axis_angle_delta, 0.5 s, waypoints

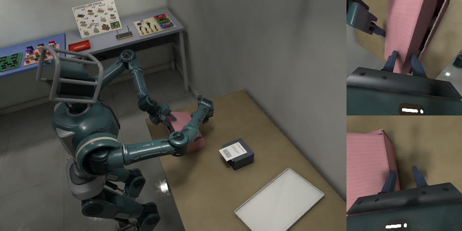R 590 7 70, 2 43 -90, 100 -3 1, 43. L 430 29 132, 54 -1 -84, -84 6 -54, 39. Base. Camera 135 -969 1113, 22 71 -67, 91 -40 -12

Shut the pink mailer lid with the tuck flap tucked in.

right position: -0.1 0.0 0.0; rotation: -0.03 0.74 0.67 0.3; gripper: 4.4
left position: -0.6 0.1 -2.5; rotation: -0.06 -1.00 -0.02 13.5; gripper: 3.9
base: 0.0 0.0 0.0
